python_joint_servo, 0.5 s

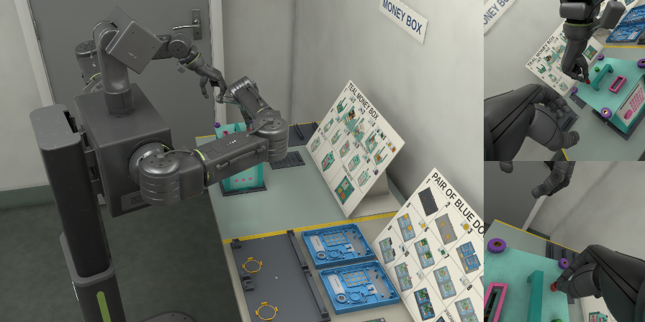R joints 87 -5 -92 78 62 -59 44, 499 209 198, 0 1 -100, 70 71 1, 0, tips 11 37 104, 14 45 106, 5 37 59, -8 35 52, -18 33 47. L joints 118 92 -109 124 91 -60 5, 429 329 266, 1 0 -100, -88 48 -1, 30, tips 13 -18 104, 20 -60 105, 5 -60 105, -8 -34 56, -18 -33 50. Torso joints 745. Base. Camera -177 -1109 1092, 36 73 -58, 89 -45 -2
right.servo_j([1.517, -0.081, -1.600, 1.354, 1.087, -1.024, 0.776])
right.gripper.move(0.000)
right.move_thumb(0.011, 0.037, 0.104)
right.move_index(0.014, 0.045, 0.106)
right.move_middle(0.005, 0.037, 0.059)
right.move_ring(-0.008, 0.035, 0.052)
right.move_little(-0.018, 0.033, 0.047)
left.servo_j([2.053, 1.599, -1.907, 2.162, 1.594, -1.049, 0.081])
left.gripper.move(0.030)
left.move_thumb(0.013, -0.018, 0.104)
left.move_index(0.020, -0.060, 0.105)
left.move_middle(0.005, -0.060, 0.105)
left.move_ring(-0.008, -0.034, 0.056)
left.move_little(-0.018, -0.033, 0.050)
torso.move(0.745)
base.move(0.000, 0.000, 0.000)

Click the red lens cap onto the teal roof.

right.servo_j([1.491, -0.090, -1.617, 1.327, 1.075, -1.005, 0.767])
right.move_thumb(0.014, 0.051, 0.100)
right.move_index(0.017, 0.029, 0.100)
right.move_middle(0.005, 0.037, 0.055)
right.move_ring(-0.008, 0.035, 0.048)
right.move_little(-0.018, 0.034, 0.043)
left.servo_j([2.051, 1.588, -1.909, 2.146, 1.600, -1.046, 0.074])
left.move_middle(0.005, -0.061, 0.105)
left.move_ring(-0.008, -0.034, 0.055)
torso.move(0.743)
